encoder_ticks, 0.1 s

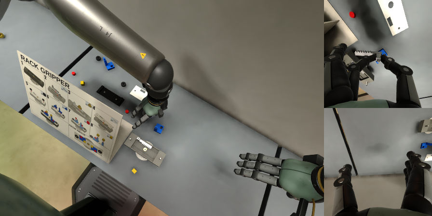R joints 153 65 -146 117 -84 22 40, 424 -419 1153, -1 0 -100, 0 100 0, 126, tips 0 -75 145, 23 74 147, 0 74 147, -23 74 147. L joints 106 -2 -124 94 -54 15 -30, 474 -39 964, -2 0 -100, 82 -57 -2, 6, tips 0 14 144, 23 -78 145, 0 -10 146, -23 -89 140. Torso joints 830. Base. Camera 274 -121 1582, 37 10 -93, 51 -85 11
3791,2792,384,3374,1088,2295,2504,126,0,-75,145,23,74,147,0,74,147,-23,74,147,3255,2028,637,3114,1429,2219,1709,6,0,14,144,23,-78,145,0,-10,146,-23,-89,140,830,0,0,2048

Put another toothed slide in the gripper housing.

3791,2792,385,3375,1088,2295,2505,126,0,-75,145,23,74,147,0,74,147,-23,74,147,3271,1954,652,3116,1447,2244,1583,0,0,-3,136,23,-78,145,0,16,131,-23,-90,140,830,0,0,2048
